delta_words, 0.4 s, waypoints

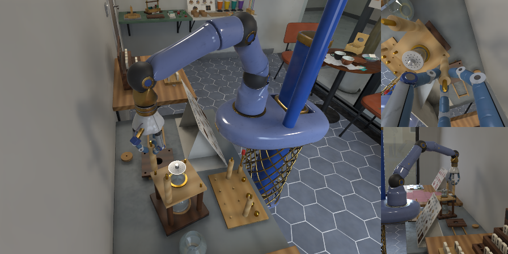R -117 503 493, -1 100 1, -74 -1 68, 16, tips 0 -16 146, 15 9 146, -13 7 146. Base. Camera 815, 1 64 77, 100 -2 0

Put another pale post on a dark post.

R right 1 down 4 tipaway 0 close 14t500514493i482490489m518490489
